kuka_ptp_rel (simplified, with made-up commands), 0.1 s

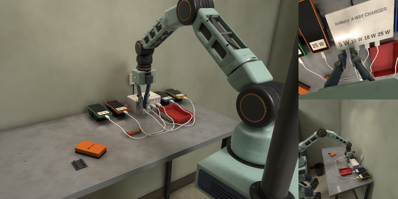R joints 6 48 -2 76 2 56 -4, 626 -83 859, 1 0 -100, -9 -100 0, 15. Torso joints 312. Base. Camera -223 608 1316, 71 -61 -36, -64 -77 3

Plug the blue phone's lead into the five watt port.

PTP_REL {A1 0.03, A2 0.50, A3 0.00, A4 -0.96, A5 0.00, A6 0.48, A7 0.00}
GRIP(0.0)
